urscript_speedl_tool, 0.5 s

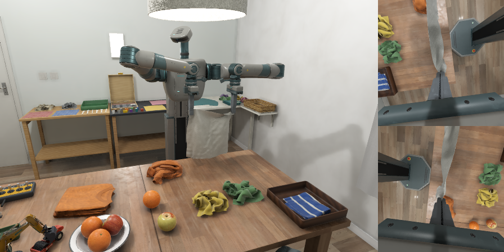R 13 365 1345, 0 100 -1, 30 -1 -95, 2. L 282 375 1427, 0 100 0, -30 0 95, 2. Base. Camera 712, 0 32 95, 100 0 0

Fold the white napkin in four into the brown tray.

speedl(in_tool([0.001, -0.095, 0.039, 0.18, 0.00, 0.00]), a=5) # right
rq_move(255) # right
speedl(in_tool([-0.004, 0.094, -0.008, -0.17, 0.00, 0.01]), a=5) # left
rq_move(255) # left
set_base([0.000, 0.000, 0.000])
